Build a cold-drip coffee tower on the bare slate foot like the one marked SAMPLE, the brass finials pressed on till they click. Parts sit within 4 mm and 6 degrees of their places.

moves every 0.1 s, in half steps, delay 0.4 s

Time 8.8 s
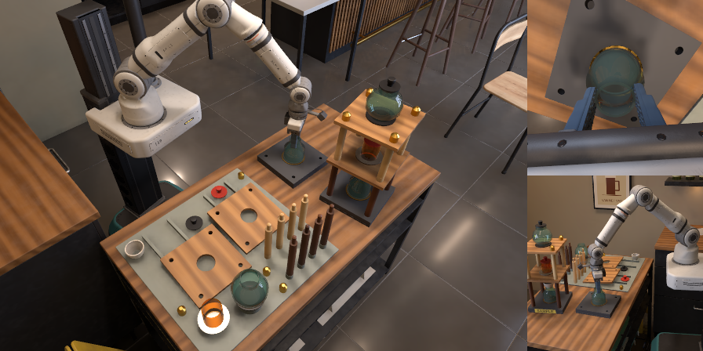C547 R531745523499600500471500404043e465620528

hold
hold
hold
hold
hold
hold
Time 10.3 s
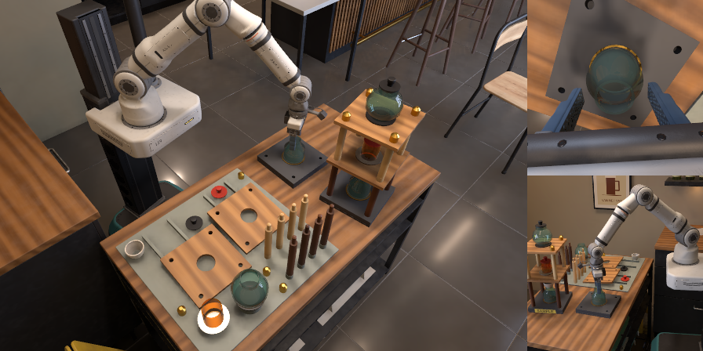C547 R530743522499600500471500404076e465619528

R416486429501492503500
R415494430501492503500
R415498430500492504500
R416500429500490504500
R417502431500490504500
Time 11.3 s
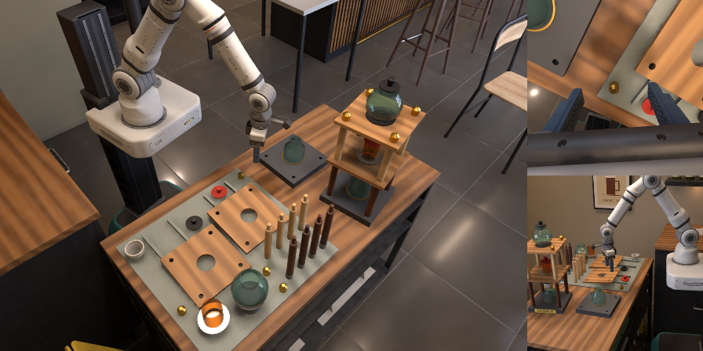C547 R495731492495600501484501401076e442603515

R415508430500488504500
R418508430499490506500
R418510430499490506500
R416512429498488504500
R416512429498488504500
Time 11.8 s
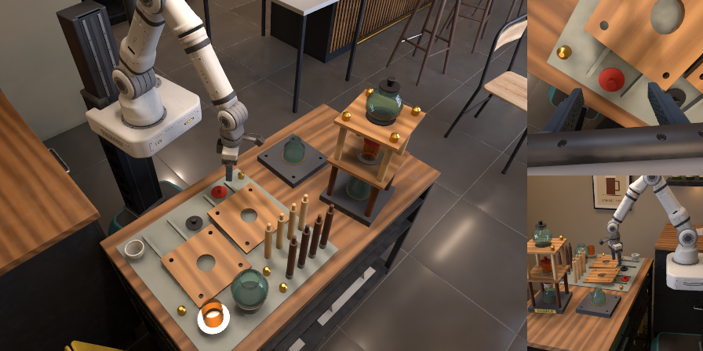C547 R472734472492600501496501400076e433600506

R416510429500488504500
R416512429499490506500
R416512429497490505500
R418512430498490504500
R419512428498490504500
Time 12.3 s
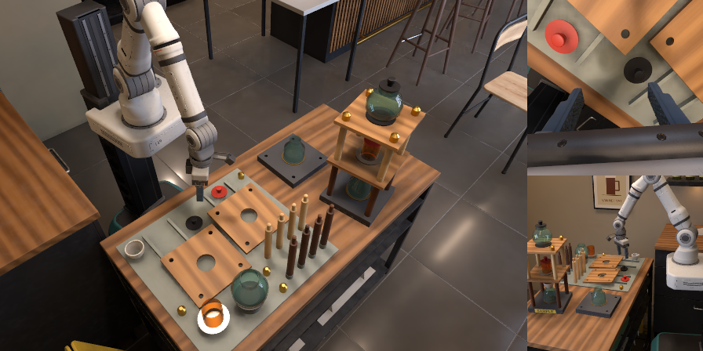C547 R450736453488599500506501400076e424601495

R417514427498490504500
R418514430498492504500
R420512431498492504500
R429512438498494504500
R441510449498494504500
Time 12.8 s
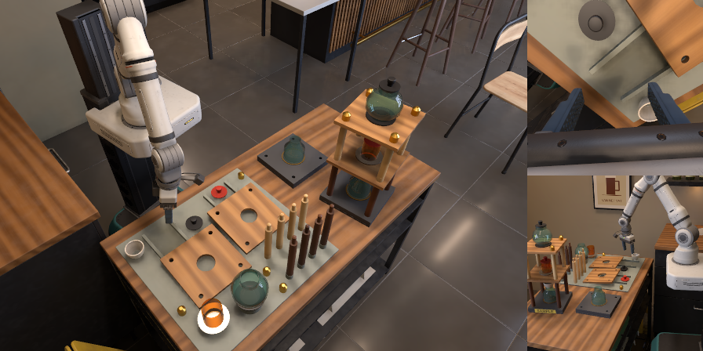C547 R427740434486599499516501401076e415604484

R457508462
R472504476499498502500
R486502488
hold
hold
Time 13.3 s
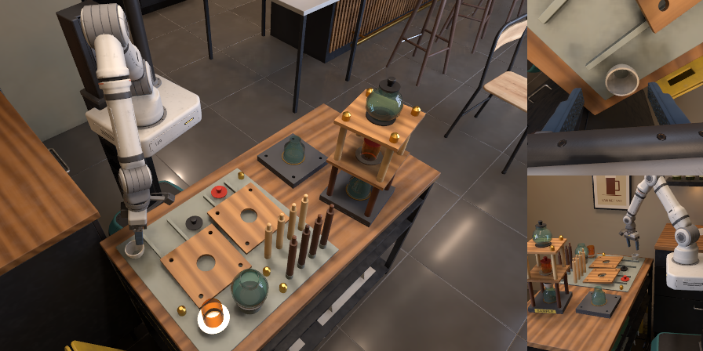C547 R409743417484599497522501403076e406609473

hold
R498508499
R496518498
R495534497
R492546498
R490554497
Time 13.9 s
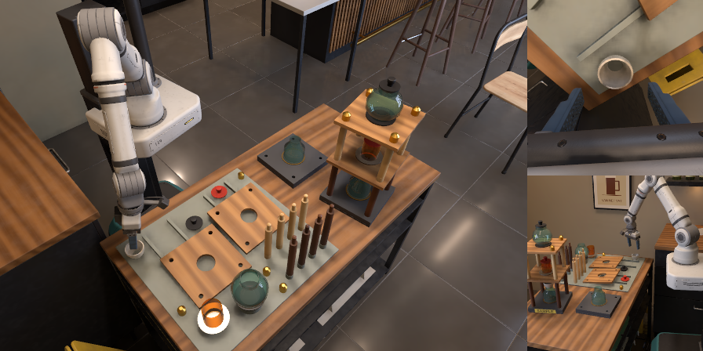C547 R406744415483599497523501403076e404611471

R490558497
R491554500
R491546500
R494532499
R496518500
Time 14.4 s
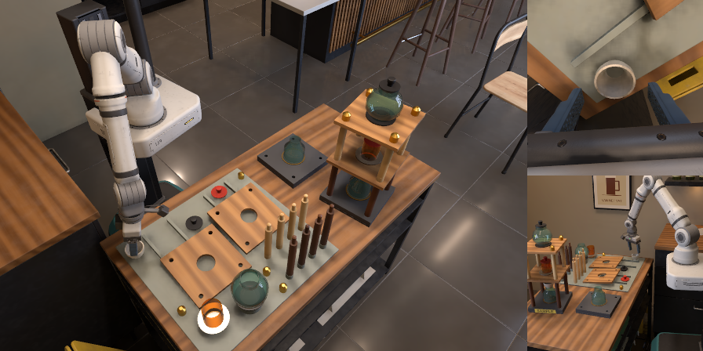C547 R404754414483598497523501403076e404617465

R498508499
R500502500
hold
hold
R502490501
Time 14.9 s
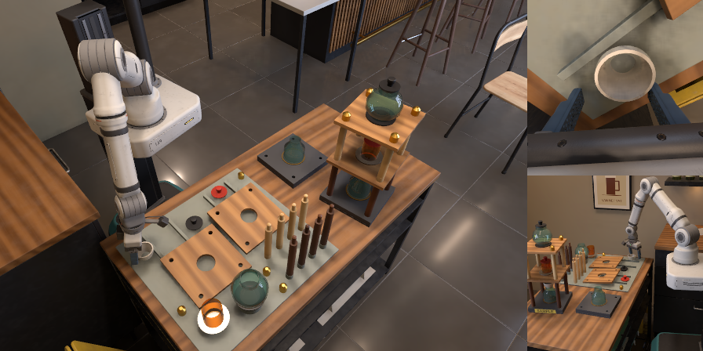C547 R402764414483598497523501403076e404624459

R502480501
R505464503
R508454502
R510446503
R510444503
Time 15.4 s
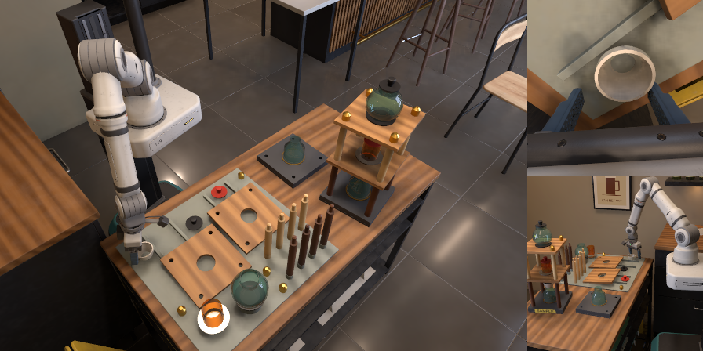C547 R403764414483598497523501403076e404623459

R508446502
R509454500
R506466501
R504478500
hold
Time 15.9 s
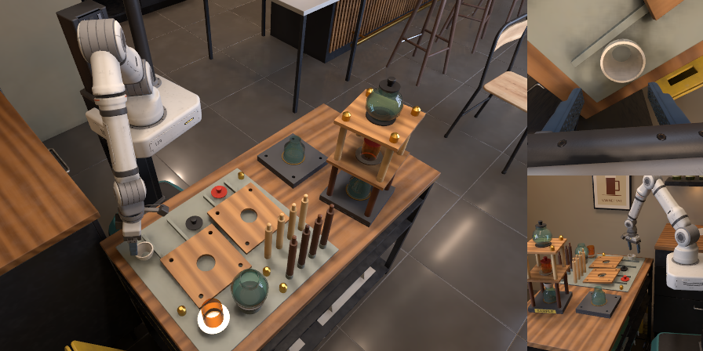C547 R405752415483598496523500403076e404615466

hold
hold
R500490500499498502500
R500480500500494504500
R502470501498490508500
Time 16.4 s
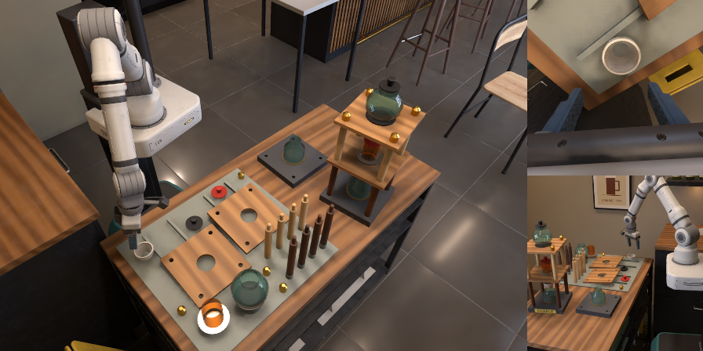C547 R406744415483598496523500403076e404611471

R506468501497484510500
R520478504495478513500
R531496506493476517500
R534516505493476517500
R530526503494476515500
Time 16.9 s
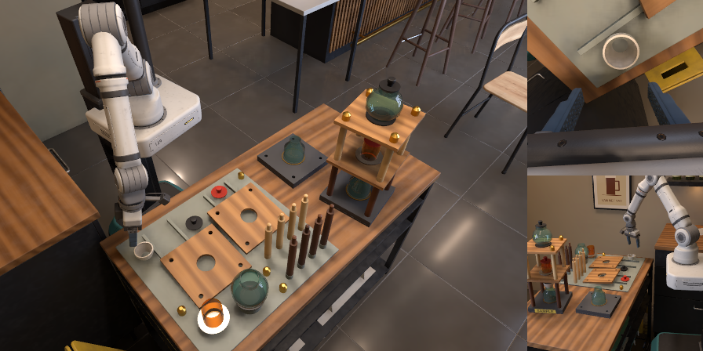C547 R406739415479598494528500404076e405609474

R523528504495480513500
R519526503495484509500
R514520503497490505500
R508512502498494504500
hold
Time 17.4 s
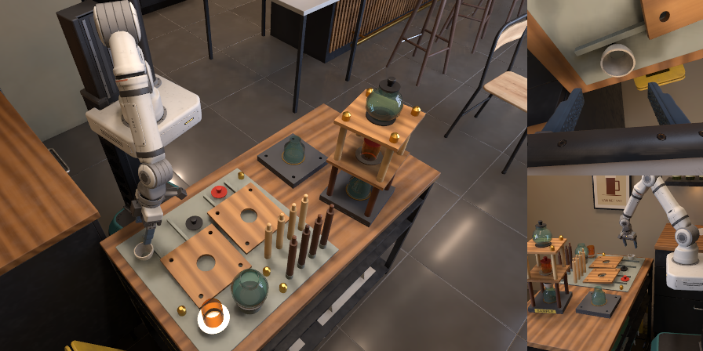C547 R414741416468593483549501413076e412609476

R500502500
hold
hold
R496506498
R493516496
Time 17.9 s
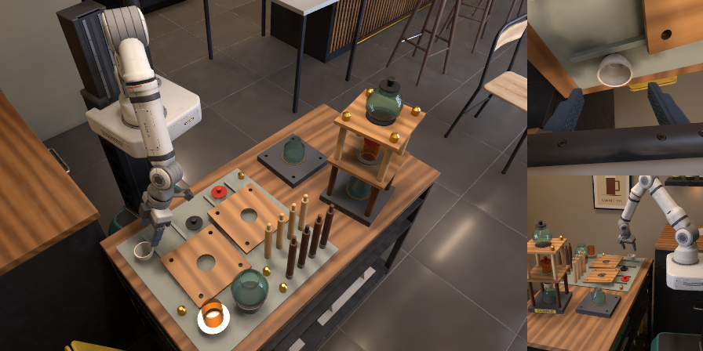C547 R417745417466591478555501416076e417612474

R488532493
R483542489
R480550487
R480552487
R481550489
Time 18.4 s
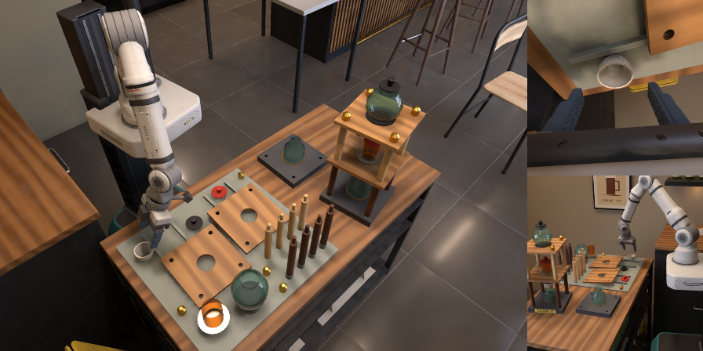C547 R416747416466592479555501416076e417613473

R484542491
R489530491497500501500
R493518496
hold
hold
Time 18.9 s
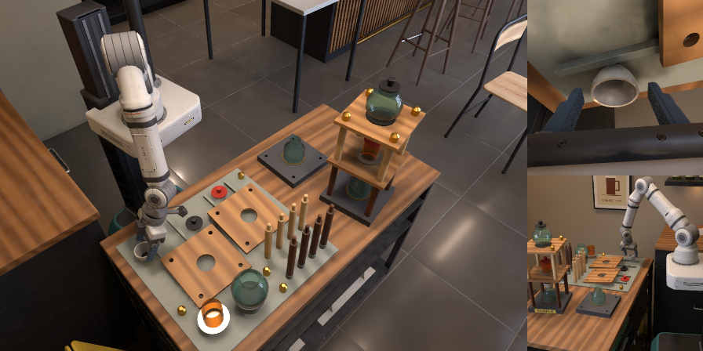C547 R410761413466592479555501416076e416622464

R500500500
hold
R500500500500500500460
R500498500500500500460
R500498500500500500460
R500500500500500500460
R500500500500500500460
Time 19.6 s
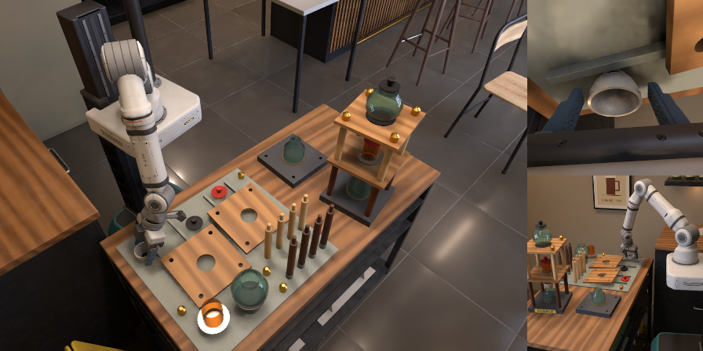C547 R409764412466591478555500416076e416625461

R500500500500500500490
R500498500500500500490
R500490500500500500490
R500478500
R501464503
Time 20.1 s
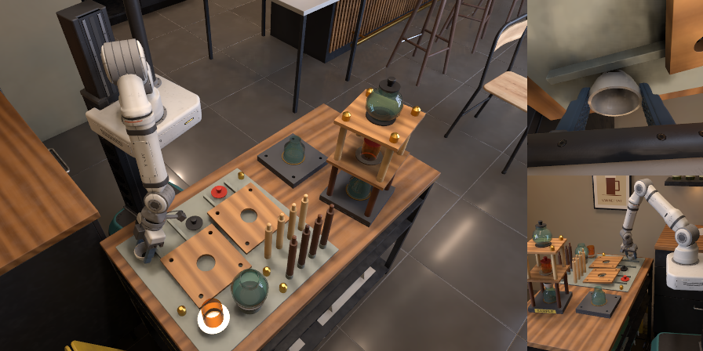C547 R409764412466591478555500416056e416625461

R506454506
R526450523
R548450542
R565454556
R573460566
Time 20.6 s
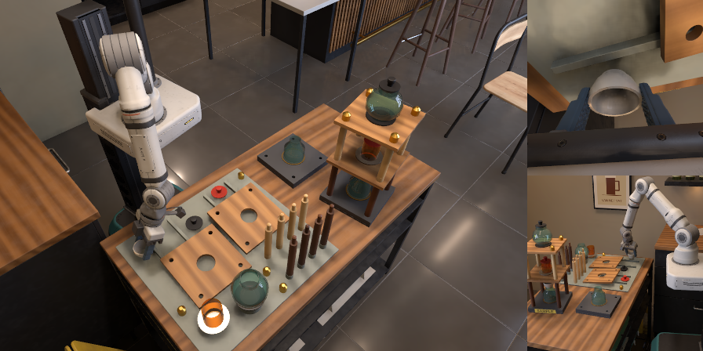C547 R410759412466591478555500416056e416622463

R577466567
R579470568
R580474571
R580476571
R580476569
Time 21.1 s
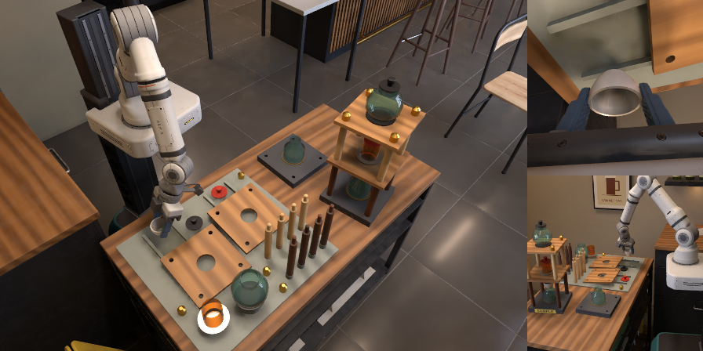C547 R422747424465591477555500416056e422612476

R580478571503500499500
R580480571
R580480569
R582480570
R582480570
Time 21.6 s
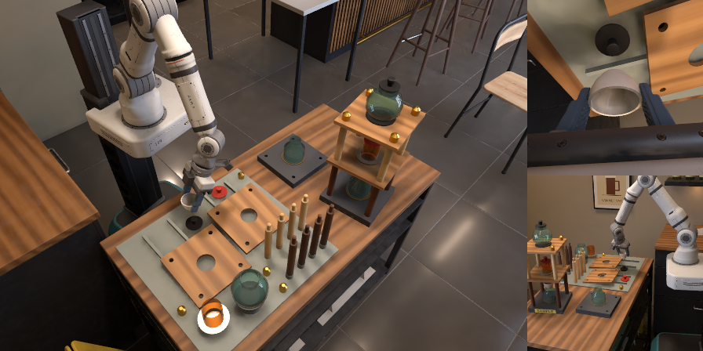C547 R446739445465591477555500416056e431606491

R580482569
R580482569
R582484570
R581484572
R580484571
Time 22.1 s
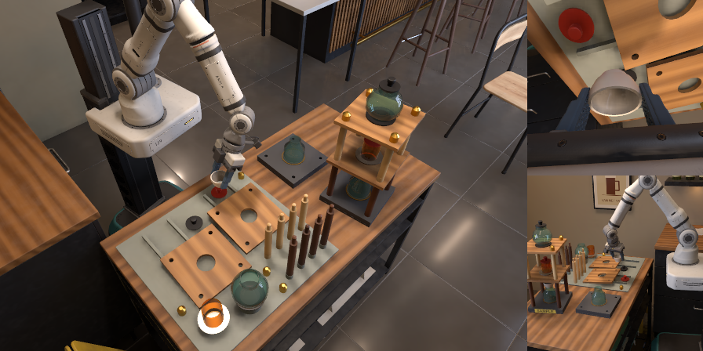C547 R467734465465591478555500416056e440605504

R580484569
R580484569
R580484571
R581486572
R582486570
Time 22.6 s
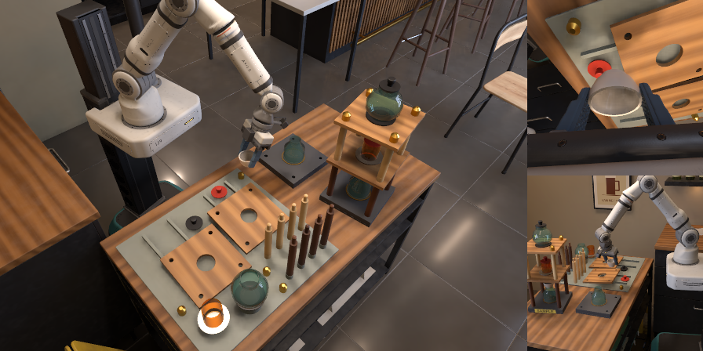C547 R487730482465591478555500416056e448607516

R580486569
R580486571
R578486570
R573488566
R563490555
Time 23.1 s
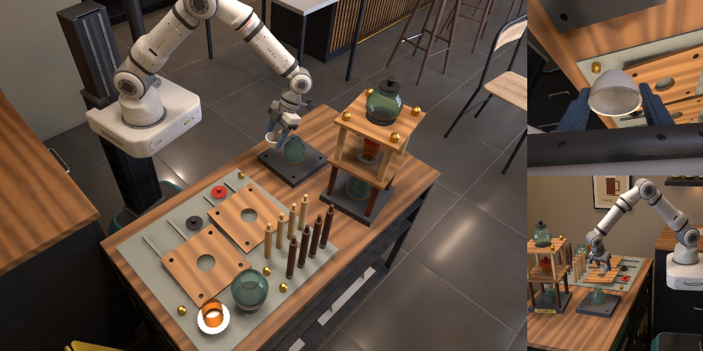C547 R511725504465591478555501416056e458612526

R549492543
R533494527
R520496518
hold
hold
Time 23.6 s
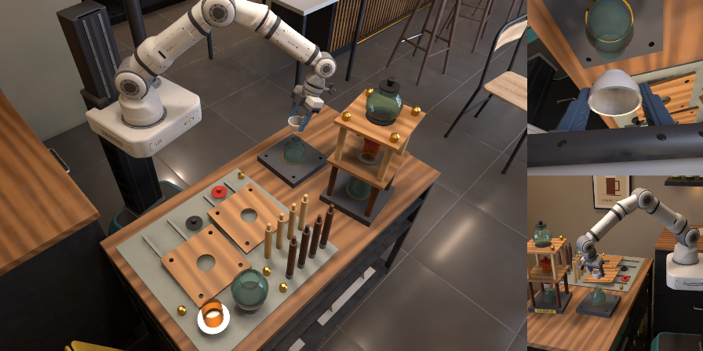C547 R528722520465591478555500416056e468622534

R500500500
hold
R498502499
R495508497
R490518492
R485534490
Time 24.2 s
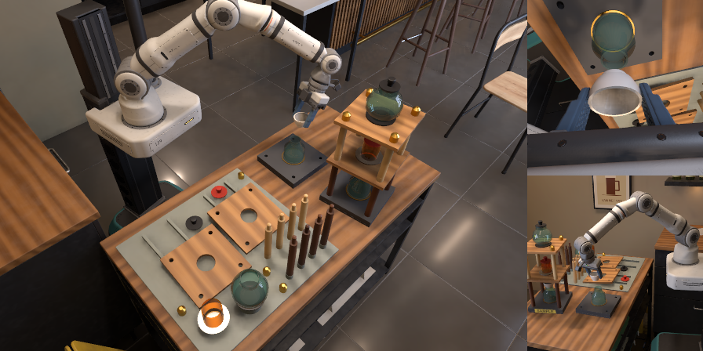C547 R533721524465591478555500416056e471626536

R482546488
R485548490
R489542494
R496530498
R498520499
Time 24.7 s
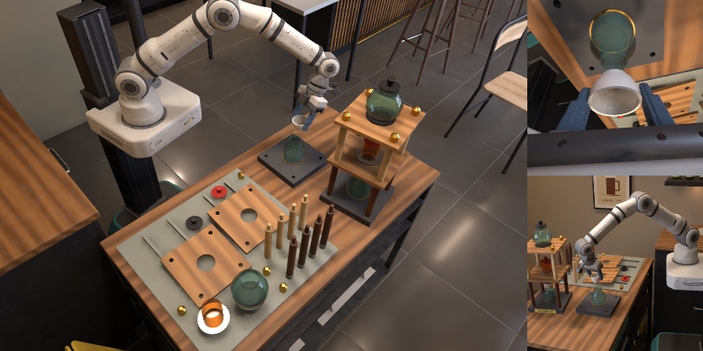C547 R532726523465591478555501416056e471626536

R500514500
R499514502
R499516502
R500516500
hold
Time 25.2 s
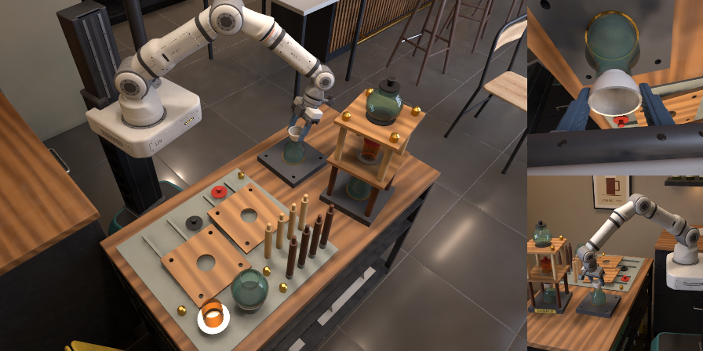C547 R529736522465591478555501416056e473629535

R500502500
hold
hold
R500502500500500500520
hold
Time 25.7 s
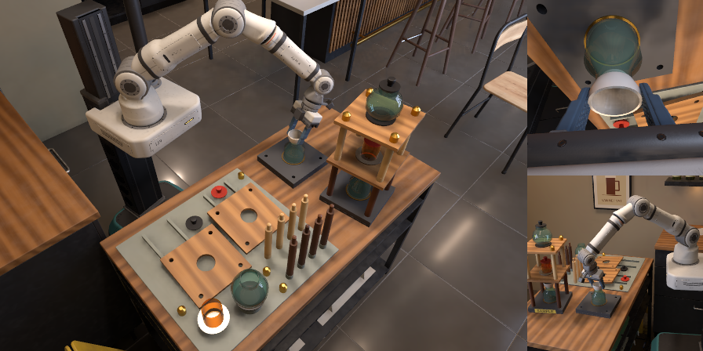C547 R529739522465591478555500416056e474631535

hold
hold
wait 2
R501494503
R504484505
R509468505500498500500
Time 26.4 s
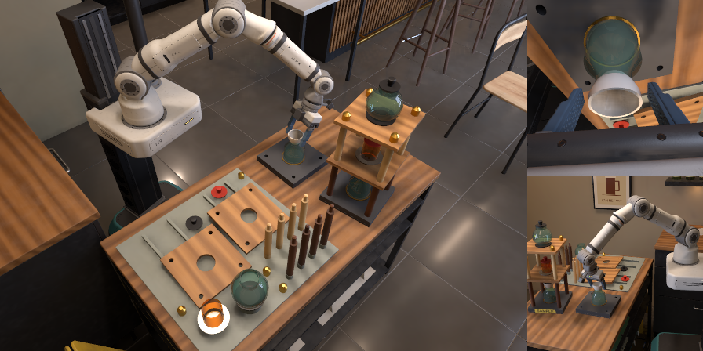C547 R529740522465591478555500416076e474631535

R510448503500496500500
R498440483500492500500
R474442452500486500500
R455452425500478500500
R449462415500474500500
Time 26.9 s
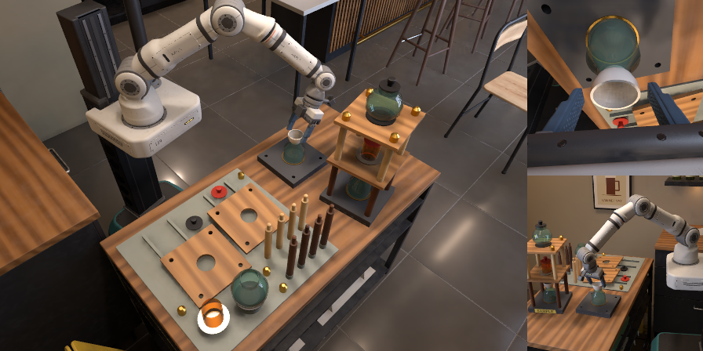C547 R531735522466591477556500417076e474630535

R451470411500474500500
R455476407500472500500
R463478405499470502500
R473480400499468502500
R485482398500468500500
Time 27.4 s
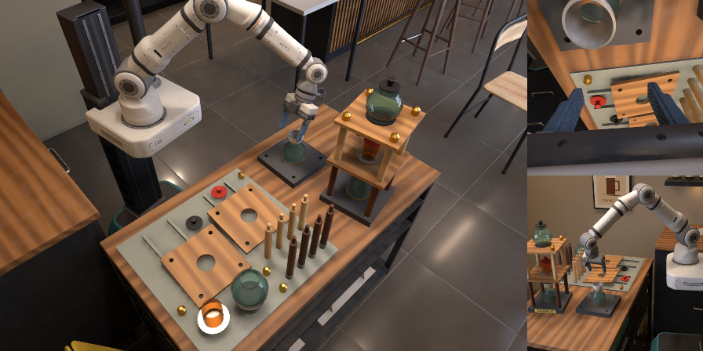C547 R522722506470591472569500428076e463617530

R496484395498468499500
R511484397498468499500
R527486401500468500500
R541488404500468500500
R553490408498468499500
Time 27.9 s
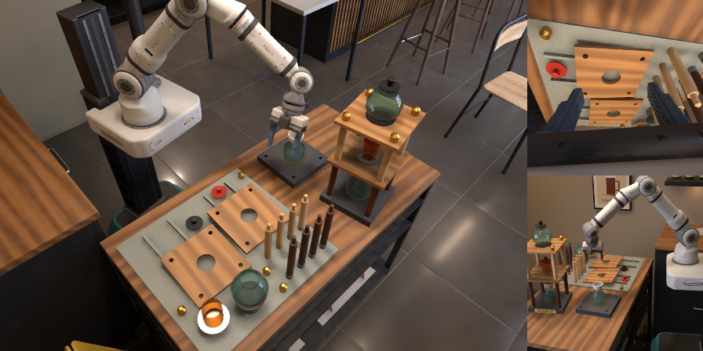C547 R515716479479592465587501451076e453610520

R563490414498468499500
R571492420498470499500
R576494428498474499500
R579494436500476500500
R571494446500480500500
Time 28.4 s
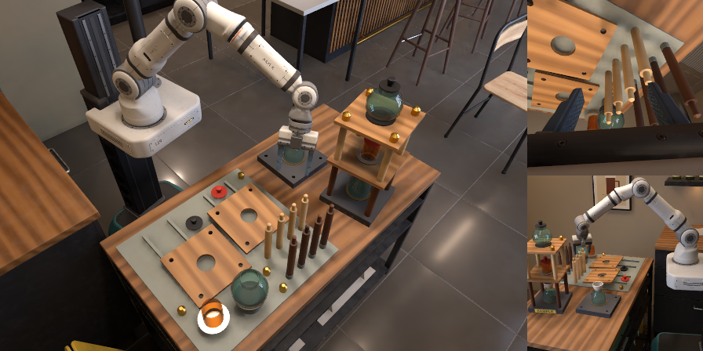C547 R526713453491592461598501479076e455614509

R558496457498484499500
R544498470498490499500
R528498481499494497500
R515500490501496498500
hold
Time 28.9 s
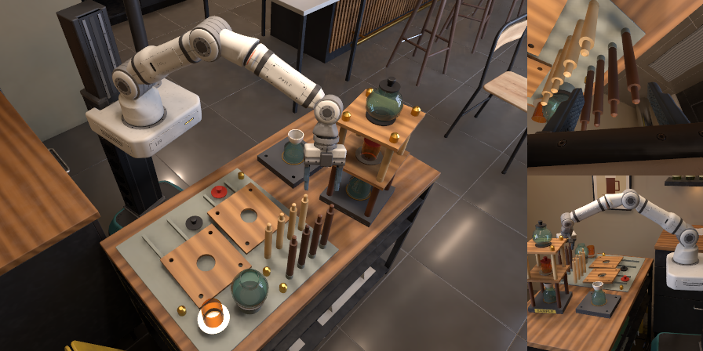C547 R545712435499592460600501501076e464630499

hold
hold
hold
hold
R499506497498500499461
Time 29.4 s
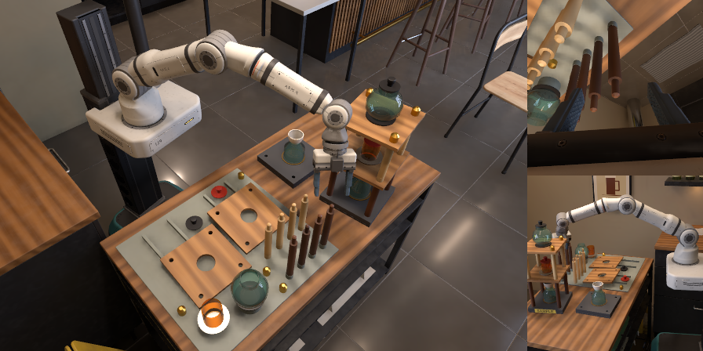C547 R551712432502592460600500506076e468638496

R499516493
R501530487
R502542480
R502552476
R500552475
R498550478
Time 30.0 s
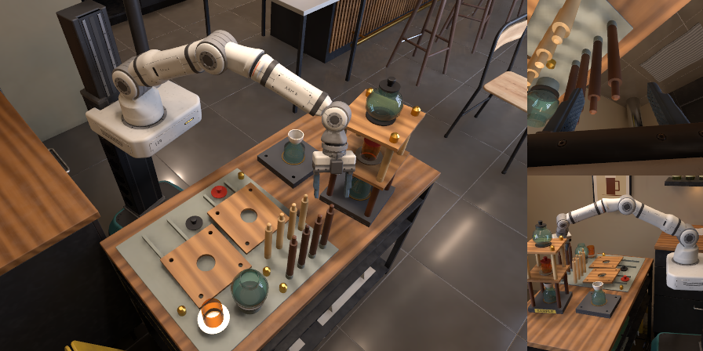C547 R551714431502591459600500506071e468638496

R501542482
R501528487
R500518491499500502500
hold
R500502500500500500500
